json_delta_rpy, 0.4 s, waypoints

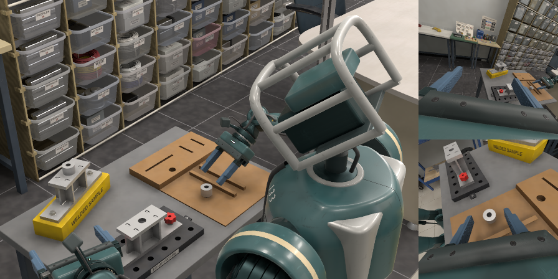R 496 -356 68, 32 72 -62, 91 -41 0, 68. L 395 317 363, 87 -46 -18, -46 -89 3, 110. Base. Camera -260 916 1124, 44 -72 -54, -86 -52 0

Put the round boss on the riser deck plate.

{"right": {"position": {"x": -0.4, "y": -1.3, "z": -3.9}, "rotation": {"roll": -0.3, "pitch": 0.4, "yaw": -0.5}}, "left": {"position": {"x": 0.0, "y": 0.1, "z": -0.1}}, "base": {"forward": 0.1, "left": -0.3, "turn_left": 0.0}}
